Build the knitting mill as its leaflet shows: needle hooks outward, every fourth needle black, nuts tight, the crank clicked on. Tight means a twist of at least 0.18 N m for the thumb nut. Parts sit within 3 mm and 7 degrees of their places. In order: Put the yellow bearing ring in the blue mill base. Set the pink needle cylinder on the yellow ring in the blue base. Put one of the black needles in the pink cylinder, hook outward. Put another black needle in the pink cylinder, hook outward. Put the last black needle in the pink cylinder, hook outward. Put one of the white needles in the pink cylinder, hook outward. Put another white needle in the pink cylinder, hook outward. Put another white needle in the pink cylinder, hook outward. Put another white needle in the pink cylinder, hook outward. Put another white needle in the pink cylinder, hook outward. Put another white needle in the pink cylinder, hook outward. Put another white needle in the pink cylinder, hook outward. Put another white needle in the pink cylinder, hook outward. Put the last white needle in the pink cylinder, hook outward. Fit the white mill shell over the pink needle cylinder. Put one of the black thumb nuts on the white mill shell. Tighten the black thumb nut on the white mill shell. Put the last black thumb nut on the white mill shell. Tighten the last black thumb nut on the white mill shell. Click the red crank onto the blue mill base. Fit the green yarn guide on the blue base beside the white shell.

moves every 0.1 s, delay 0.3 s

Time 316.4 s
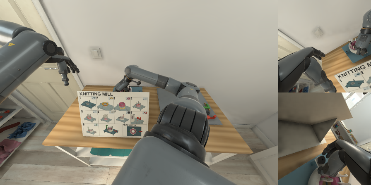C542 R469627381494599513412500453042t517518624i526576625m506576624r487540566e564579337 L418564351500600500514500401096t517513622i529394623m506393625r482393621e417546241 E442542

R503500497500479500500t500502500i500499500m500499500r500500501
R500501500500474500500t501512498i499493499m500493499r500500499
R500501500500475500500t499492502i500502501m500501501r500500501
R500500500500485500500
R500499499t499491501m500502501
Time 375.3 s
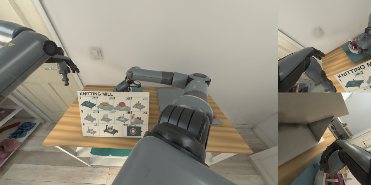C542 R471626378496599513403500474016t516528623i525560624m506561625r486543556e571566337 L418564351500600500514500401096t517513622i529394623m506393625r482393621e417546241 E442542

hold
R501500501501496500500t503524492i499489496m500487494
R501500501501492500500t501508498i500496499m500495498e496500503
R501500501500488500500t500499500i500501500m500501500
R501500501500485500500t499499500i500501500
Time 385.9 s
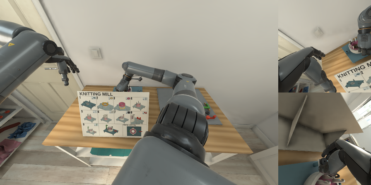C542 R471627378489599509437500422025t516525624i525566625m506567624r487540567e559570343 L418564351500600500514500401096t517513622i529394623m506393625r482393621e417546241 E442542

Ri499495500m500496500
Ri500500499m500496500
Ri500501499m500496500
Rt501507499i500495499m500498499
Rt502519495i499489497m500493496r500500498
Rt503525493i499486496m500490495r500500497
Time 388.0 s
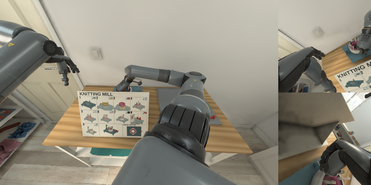C542 R471627378494599512412500453017t515527623i525559625m506561624r487542557e567565339 L418564351500600500514500401096t517513622i529394623m506393625r482393621e417546241 E442542

R500500501500512501500
R500500501500510500500
hold
hold
R500500501
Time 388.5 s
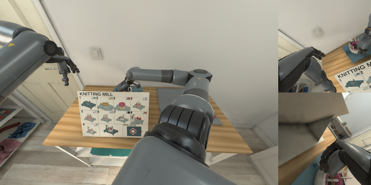C542 R471627378496599513403500474017t515527623i525559625m506561624r487542557e571561337 L418564351500600500514500401096t517513622i529394623m506393625r482393621e417546241 E442542

hold
R500500501500498500500t503517496i499491497m500492497
R501500501500494500500t500501500i500499500m500499500
R501500501500491500500t500499500i500501500m500501500
R501501500500488500500t500499500i500501500m500502500
R501501501500482500500t500499499i500501499m500502499
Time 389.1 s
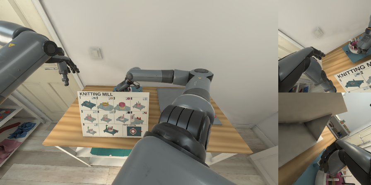C542 R471627378496599513404500471019t516525624i525561625m506562625r487542557e570562338 L418564351500600500514500401096t517513622i529394623m506393625r482393621e417546241 E442542

R501500501500474500500t499498499i500502499m500503499
R501500500500470500500t500494500i501510499m500508500r500499504
R501500500500468499500t500496500i501510499r500498506
R501500500500475499500t501499501i501508500r500498506
R500499499500488500500t501502500i500501500r500499505
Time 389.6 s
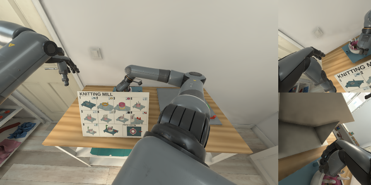C542 R471627378491599511421500438027t516522623i525566624m506566624r487542558e564568340 L418564351500600500514500401096t517513622i529394623m506393625r482393621e417546241 E442542

Rr500500504
hold
hold
Rr500500501
hold
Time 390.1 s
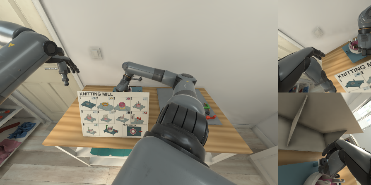C542 R471627378489599509437500422033t517522623i526572624m506571625r487540566e559571343 L418564351500600500514500401096t517513622i529394623m506393625r482393621e417546241 E442542

hold
Rt500501500i500499500m500497500
Rt500504500i500497500m500495500
Rm500495500
Ri500497500m500495500
R500500500t500503500i500497500m500495500
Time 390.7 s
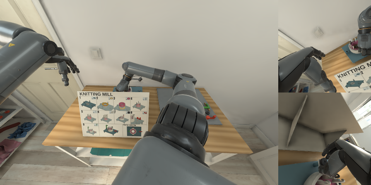C542 R471627378489599509437500422030t517523623i526570624m506569625r487540567e559571343 L418564351500600500514500401096t517513622i529394623m506393625r482393621e417546241 E442542

Rt500498500i500497500m500495500
Ri500497500m500495500
Ri500497500m500500499
Ri500497500m500501499
Ri500497500
Ri500496500
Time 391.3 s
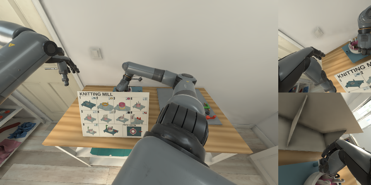C542 R471627378489599509437500422024t517523623i525565624m506562625r487540567e559571343 L418564351500600500514500401096t517513622i529394623m506393625r482393621e417546241 E442542

hold
Rt501506499i500499499m500498499
Rt502518496i499493498m500492497r500500498
Rt503529490i499488495m500487494r500500497
Rt502523493i499489496m500489496
Rt502521494r500500497
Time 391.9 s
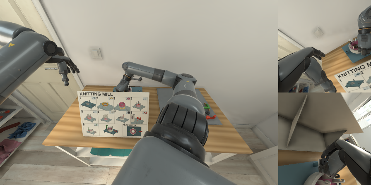C542 R471627378489599509437500422021t517525623i525562624m506563624r487540567e559571343 L418564351500600500514500401096t517513622i529394623m506393625r482393621e417546241 E442542

Ri499489497m500489496r500500497
R500500500500501500500t502522493r500500497
R500500500500505500500i499489496m500488495r500500497
R500500500500510500500t502523492i499488496r500500497e508492498
R499500500500512500500t503524492
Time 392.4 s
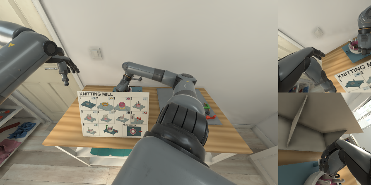C542 R471627378489599509437500422017t517528623i525561624m506562624r487540562e559571343 L418564351500600500514500401096t517513622i529394623m506393625r482393621e417546241 E442542

R499500500500512500500r500501498
R499500500500512500500t503526491i499487495m500487494
R499500500500513500500t503527490m500486494r500501499
R499500500500513500500t504529489i499486494m500485493r500501499
R499500500500512500500i499486494r500501499
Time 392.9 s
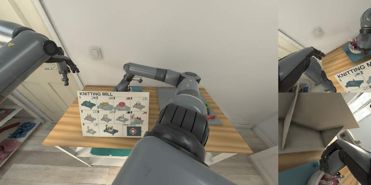C542 R471627378492599510422500437017t516528623i525560624m506562624r487541558e563567341 L418564351500600500514500401096t517513622i529394623m506393625r482393621e417546241 E442542

R500500500501512500500t504530488r500501499
R500500500501512500500
R499500500500512500500
R499500500500512500500
R499500500500513501500e506488497
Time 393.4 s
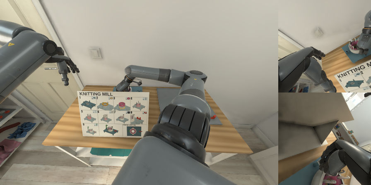C542 R471627378494599513411501455016t516528623i525560624m506562624r486542557e568563339 L418564351500600500514500401096t517513622i529394623m506393625r482393621e417546241 E442542

R499500500500512501500
R499499500500507500500
hold
R500500500
hold
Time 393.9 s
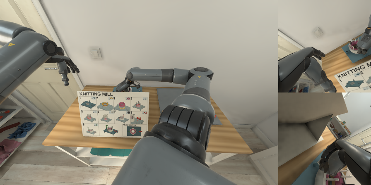C542 R471627378497599513403500476016t516528623i525560624m506562624r486542556e570559338 L418564351500600500514500401096t517513622i529394623m506393625r482393621e417546241 E442542

Rt503523492i499489496m500488495
Rt501508498i500496499m500496498
Rt500499500i500501500m500501500
Rt500499500i500501500m500501500
Rt500499500i500502500m500502500
Rt500499500i500502500m500502500
Rt500495500i501507500m500506500r500499502
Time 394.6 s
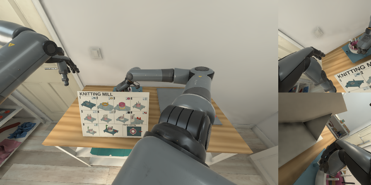C542 R471627378497599513403500476020t516526623i525562624m506563624r486542556e571559338 L418564351500600500514500401096t517513622i529394623m506393625r482393621e417546241 E442542

Rt500489500i501513500m500511500r500499505
Rt500492500r500499505
Rt500496500r500499506
Rr500499505
Rr500499504
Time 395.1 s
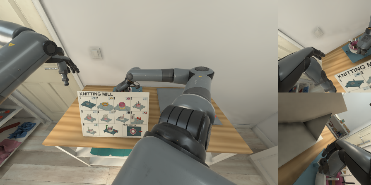C542 R471627378497599513403500476041t516517623i526575624m506575624r487541561e571559337 L418564351500600500514500401096t517513622i529394623m506393625r482393621e417546241 E442542

hold
Rr500500501
R500499500500498500500r500500501
R501499501500486500500
R501500503500475500500
R495500506500480500500
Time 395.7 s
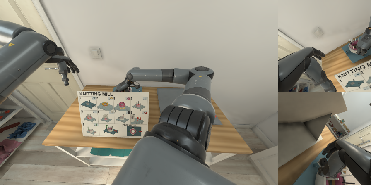C542 R471627378497599513403500475042t516517623i526576624m506576624r487540566e570559338 L418564351500600500514500401096t517513622i529394623m506393625r482393621e417546241 E442542

R490500507
R490499501
R493499492
R499499486
R503499485
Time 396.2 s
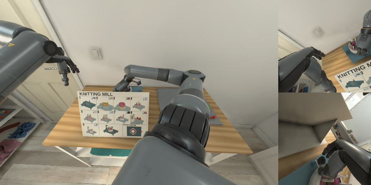C542 R468627380494599512412500452042t516517623i526576624m506576624r487540567e564565341 L418564351500600500514500401096t517513622i529394623m506393625r482393621e418546241 E442542

R500500484t503504500
R496500483
R498500483t504508500
R504499488t502511500e508492496
R511499503t501509500
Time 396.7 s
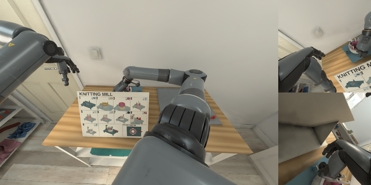C542 R468627374494599512412500452049t515511623i526576624m506576624r487540567e566563339 L418564351500600500514500401096t517513622i529394623m506393625r482393621e417546241 E442542

R514500518t499501500
R504500527t499498500
R491500526t499497500
R489500516t499498500
hold
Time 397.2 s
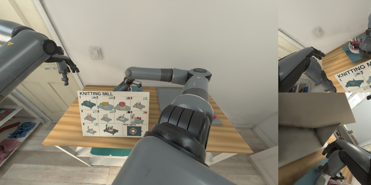C542 R471626377493599512412500452040t517520623i526576624m506576624r487540567e567562339 L418564351500600500514500401096t517513622i529394623m506393625r482393621e417545241 E442542

hold
hold
hold
hold
hold
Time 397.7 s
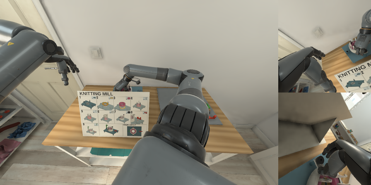C542 R469626381494599512412500452041t517518623i526576624m506576624r487540567e564564341 L418564351500600500514500401096t517513622i529394623m506393625r482393621e418545241 E442542

hold
hold
R497499495
R494498490
R498498487
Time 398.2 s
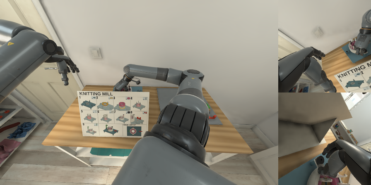C542 R469626381494599512412500452041t517518623i526576624m506576624r487540567e564564341 L418564351500600500514500401096t517513622i529394623m506393625r482393621e418545241 E442542

R503499485
R501500483t503504500e506492497
R496499482e504494498
R498499484t503508500e506494497
R503500488t502509499
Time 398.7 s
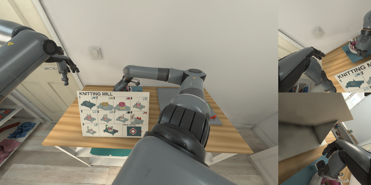C542 R468626375494599512412500452046t514513624i526576624m506576624r487540567e566562339 L418564351500600500514500401096t517513622i529394623m506393625r482393621e417545241 E442542

R511500503t501508499
R514500518t500501500
R504500527t499498500
R491500525
R486500511t499498500
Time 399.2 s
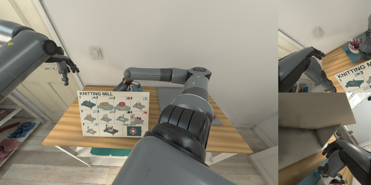C542 R472626374494599512412500452039t518521623i526576624m506576624r487540567e569561338 L418564351500600500514500401096t517513622i529394623m506393625r482393621e418545241 E442542

R489500495
R498499486
R504499484e510490495
R501500483500500501500e508491496
R496499483t503506500
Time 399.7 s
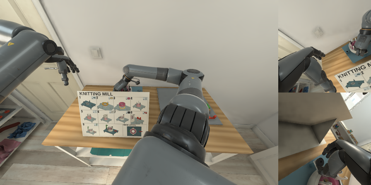C542 R468626378494599512412500452044t515515623i526576624m506576624r487540567e565563341 L418564351500600500514500401096t517513622i529394623m506393625r482393621e418545241 E442542

R498499484t503508500
R504499488t502510500
R511500503t501509500
R514500518t500501500
R504500526t499498500
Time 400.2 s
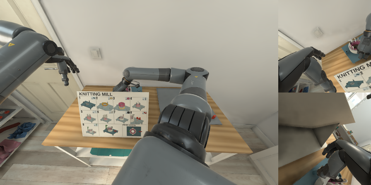C542 R468626371493599512412500452043t518516624i526576624m506576624r487540567e568560339 L418564351500600500514500401096t517513622i529394623m506393625r482393621e417546241 E442542

R490500525t499497500
R485500511t499498500
R490500495
R499499487
R504498484e509488496
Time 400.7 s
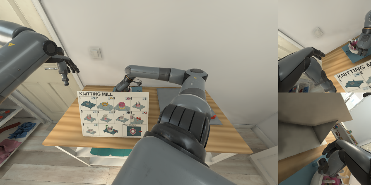C542 R469626380493599512412499452041t517519624i526576624m506576624r487540567e564564341 L418564351500600500514500401096t517513622i529394623m506393625r482393621e417546241 E442542

R501499483e507489497
R496499482t503505499
R497499483t503507499
R503500488t502510499
R511500503t501508500
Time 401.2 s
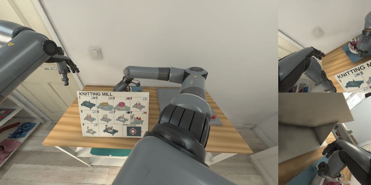C542 R468626374493599512412500452048t515511624i526576624m506576624r487540567e566560340 L418564351500600500514500401096t517513622i529394623m506393625r482393621e417545241 E442542

R515500518t499501500
R504500526t499498500
R490500525t499497500
R486499511
R490499495
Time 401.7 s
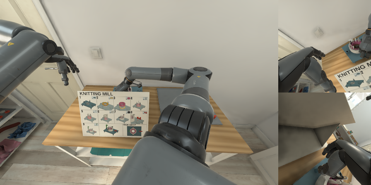C542 R472626376493599512412500452039t518520623i526576624m506576624r487540567e567561339 L418564351500600500514500401096t517513622i529394623m506393625r482393621e417546241 E442542

R499499486
R504499484e508490496
R501500483
R495500483t503506500
R497499484
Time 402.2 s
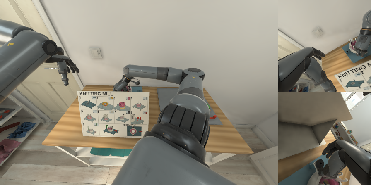C542 R468626377493599512412500452046t515514623i526576624m506576624r487540567e566561340 L418564351500600500514500401096t517513622i529394623m506393625r482393621e418545241 E442542

R503499488t502509500
R511500503t501508500
R515500518t499502500
R504500526t499498500
R491500526
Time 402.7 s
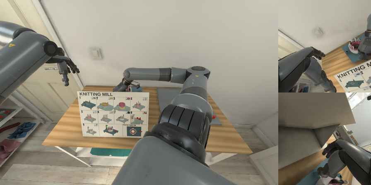C542 R469626371493599512412500452041t518519623i526576624m506576624r487540567e569559339 L418565351500600500514500401096t517513622i529394623m506393625r482393621e418546241 E442542

R489500516
hold
R500499499
hold
hold
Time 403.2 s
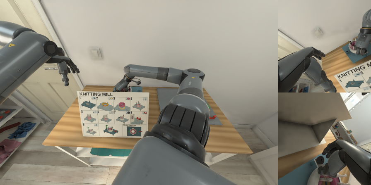C542 R469627381493599512412500452041t517518623i526576624m506576624r487540567e564563341 L418565351500600500514500401096t517513622i529394623m506393625r482393621e418546241 E442542

hold
hold
hold
hold
R497500495e498495502
